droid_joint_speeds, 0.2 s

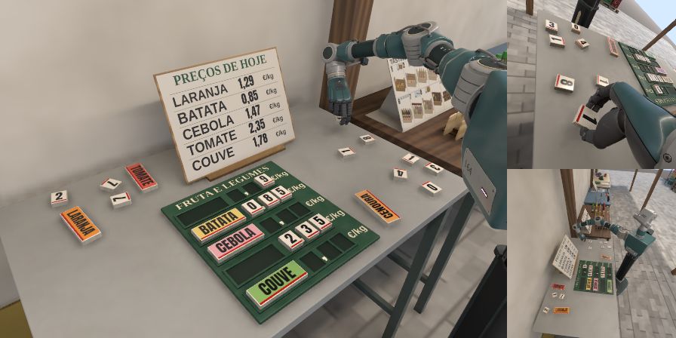R joints 91 87 -119 50 128 -101 -141, 257 -625 936, -10 -2 -99, -17 99 0, 33, tips 15 23 124, 23 71 125, 7 71 125, -9 40 60, -21 39 54. Torso joints 750. Base. Camera 450 584 1536, 8 -81 -58, -99 -12 3

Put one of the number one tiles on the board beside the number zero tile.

[0.09, 0.16, 0.24, 0.78, 0.06, 0.36, 1.03, 0.81, 0.000, 0.000, 0.000, 0.000, 0.000, 0.000, 0.000, 0.000, 0.000, 0.000, 0.004, -0.008, -0.002, 0.005, -0.005, 0.000, 0.000, 0.000, 0.00]
